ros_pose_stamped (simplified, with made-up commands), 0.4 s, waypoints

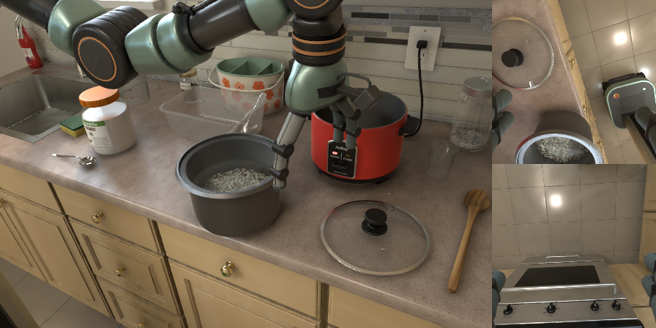R 657 -238 289, 0 0 -100, 0 100 0, 126, tips 0 -75 146, 12 74 147, -12 74 147. L 652 303 276, -4 6 -100, -35 -94 -4, 116, tips 0 68 146, 12 -66 147, -12 -66 147. Camera 816 -122 580, -45 69 -56, 87 49 -9
right_pose: {position: {x: 0.6572, y: -0.2376, z: 0.2892}, orientation: {x: 0.000, y: -1.000, z: 0.000, w: 0.001}}
right_gripper: {position: 0.1261}
right_thumb: {thumb_x: 0.0000, thumb_y: -0.0749, thumb_z: 0.1456}
right_index: {index_x: 0.0115, index_y: 0.0736, index_z: 0.1467}
right_middle: {middle_x: -0.0115, middle_y: 0.0736, middle_z: 0.1467}
left_pose: {position: {x: 0.6524, y: 0.3025, z: 0.2762}, orientation: {x: -0.984, y: 0.176, z: 0.027, w: 0.026}}
left_gripper: {position: 0.1164}
left_thumb: {thumb_x: 0.0000, thumb_y: 0.0678, thumb_z: 0.1457}
left_index: {index_x: 0.0115, index_y: -0.0658, index_z: 0.1466}
left_middle: {middle_x: -0.0115, middle_y: -0.0658, middle_z: 0.1466}

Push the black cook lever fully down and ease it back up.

right_pose: {position: {x: 0.6570, y: -0.2377, z: 0.2893}, orientation: {x: 0.000, y: -1.000, z: 0.000, w: 0.001}}
left_pose: {position: {x: 0.6483, y: 0.3562, z: 0.2670}, orientation: {x: -0.944, y: 0.323, z: 0.050, w: 0.049}}
left_gripper: {position: 0.0998}
left_thumb: {thumb_x: 0.0000, thumb_y: 0.0568, thumb_z: 0.1458}
left_index: {index_x: 0.0115, index_y: -0.0583, index_z: 0.1466}
left_middle: {middle_x: -0.0115, middle_y: -0.0583, middle_z: 0.1466}
